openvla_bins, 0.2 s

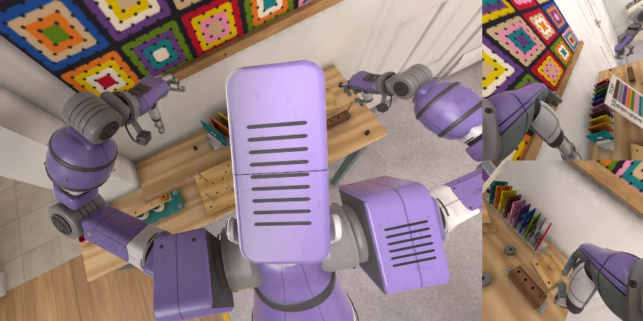R 379 -211 862, 12 28 95, -64 -71 29, 7, tips 18 31 106, 18 63 108, 6 44 74, -10 40 66. L -177 -131 636, 12 17 98, -38 92 -11, 96, tips 15 12 123, 21 -106 124, 4 -106 125, -13 -107 122. Base. Camera 926, -16 -33 -93

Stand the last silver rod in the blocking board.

130 134 141 128 128 128 19 128 128 128 128 128 128 128 128 128 128 128 128 128 128 128 128 128 128 255 128 128 128 128 128 128 128 128 128 128 128 128 128 128 128
